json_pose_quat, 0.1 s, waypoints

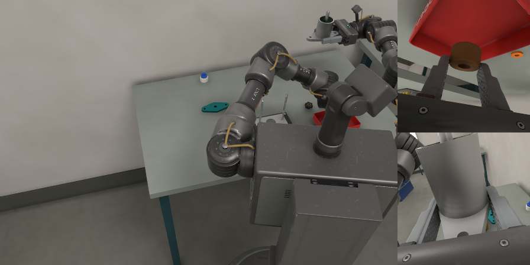R 681 -61 356, -34 94 0, 94 34 0, 58. L 559 -177 79, 49 -41 -77, 64 77 0, 38. Base. Camera -578 223 1172, 66 11 -74, 12 -99 -4
{"right": {"position": [0.681, -0.061, 0.356], "rotation": [0.580, -0.404, -0.579, -0.405], "gripper": 0.058}, "left": {"position": [0.559, -0.177, 0.079], "rotation": [0.320, 0.319, 0.884, -0.114], "gripper": 0.038}, "base": [0.000, 0.000, 0.000]}

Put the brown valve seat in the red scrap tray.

{"right": {"position": [0.679, -0.061, 0.358], "rotation": [0.577, -0.406, -0.584, -0.402], "gripper": 0.049}, "left": {"position": [0.558, -0.177, 0.079], "rotation": [0.323, 0.315, 0.885, -0.114], "gripper": 0.029}, "base": [0.000, 0.000, -0.001]}
